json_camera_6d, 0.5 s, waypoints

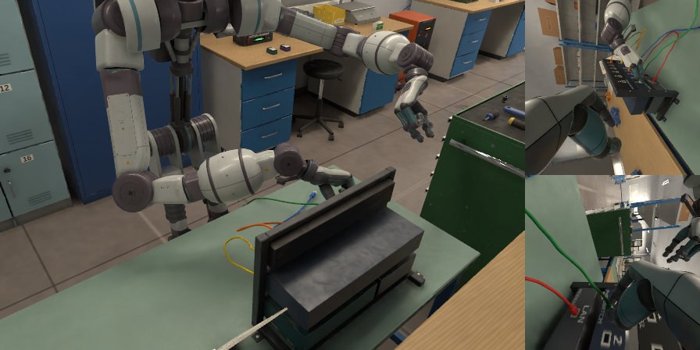R 265 107 1240, 50 86 -11, 80 -40 46, 0, tips 21 43 153, 25 71 155, 9 56 79. L 476 -121 1245, 44 89 -13, 77 -30 57, 13, tips 21 -35 153, 23 -81 155, 8 -54 93. Base. Camera 1710, 4 -82 -57
{"right": {"position": [0.265, 0.107, 1.240], "rotation": [-0.349, 0.317, 0.882, 0.795, -0.398, 0.458], "gripper": 0.000, "thumb": [0.021, 0.043, 0.153], "index": [0.025, 0.071, 0.155], "middle": [0.009, 0.056, 0.079]}, "left": {"position": [0.476, -0.121, 1.245], "rotation": [-0.467, 0.344, 0.815, 0.769, -0.297, 0.566], "gripper": 0.013, "thumb": [0.021, -0.035, 0.153], "index": [0.023, -0.081, 0.155], "middle": [0.008, -0.054, 0.093]}, "base": [0.000, 0.000, 0.000]}

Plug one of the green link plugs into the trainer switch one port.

{"right": {"position": [0.275, 0.116, 1.230], "rotation": [-0.351, 0.320, 0.880, 0.793, -0.398, 0.461], "gripper": 0.000, "thumb": [0.025, 0.072, 0.142], "index": [0.030, 0.042, 0.142], "middle": [0.009, 0.055, 0.079]}, "left": {"position": [0.476, -0.120, 1.246], "rotation": [-0.466, 0.347, 0.814, 0.770, -0.294, 0.566], "gripper": 0.013, "thumb": [0.023, -0.035, 0.153], "index": [0.024, -0.082, 0.155], "middle": [0.008, -0.055, 0.093]}, "base": [0.000, -0.001, 0.000]}
